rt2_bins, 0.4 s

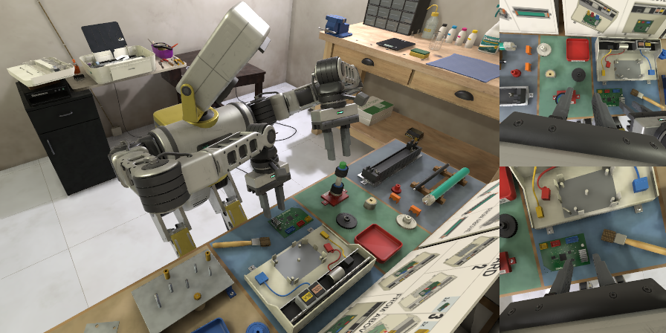R 332 38 902, 34 -1 -94, -2 -100 0, 38. L 377 211 1038, 45 -12 -88, -26 -97 0, 36. Base. Camera 741 -373 1503, -61 49 -62, 61 79 1

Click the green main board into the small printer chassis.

0 135 128 107 128 128 128 167 128 128 128 128 128 128 172 128 128 128
